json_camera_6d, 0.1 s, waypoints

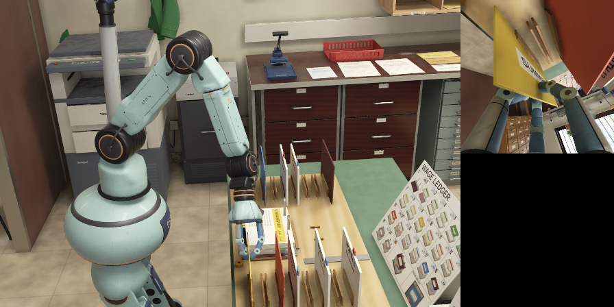R 49 281 1515, 6 99 -16, 49 -17 -86, 0, tips 0 -7 146, 9 4 146, -5 2 145. Base. Camera 1058, -5 -90 -44
{"arm": {"position": [0.049, 0.281, 1.515], "rotation": [0.871, 0.023, 0.490, 0.487, -0.168, -0.857], "gripper": 0.000, "thumb": [0.000, -0.007, 0.146], "index": [0.009, 0.004, 0.146], "middle": [-0.005, 0.002, 0.145]}, "base": [0.000, 0.000, 0.000]}

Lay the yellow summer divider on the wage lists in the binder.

{"arm": {"position": [0.046, 0.243, 1.501], "rotation": [0.871, 0.023, 0.490, 0.486, -0.168, -0.857], "gripper": 0.025, "thumb": [0.000, 0.014, 0.132], "index": [-0.020, -0.011, 0.124], "middle": [0.021, -0.012, 0.124]}, "base": [0.001, 0.000, 0.000]}
